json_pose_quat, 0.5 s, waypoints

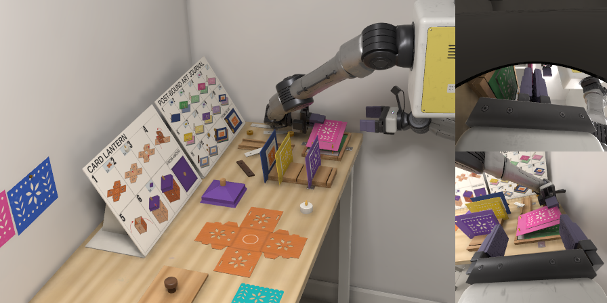R 323 250 950, 21 97 -6, 98 -21 0, 94. L 431 403 887, -20 -98 -2, -21 2 98, 4. Base. Camera -1720 342 1937, 86 16 -47, 15 -99 -6
{"right": {"position": [0.323, 0.250, 0.950], "rotation": [0.428, -0.567, -0.458, -0.534], "gripper": 0.094}, "left": {"position": [0.431, 0.403, 0.887], "rotation": [0.698, 0.701, -0.146, 0.004], "gripper": 0.004}, "base": [0.000, 0.000, 0.000]}

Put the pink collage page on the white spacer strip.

{"right": {"position": [0.323, 0.251, 0.950]}, "left": {"gripper": 0.046}}
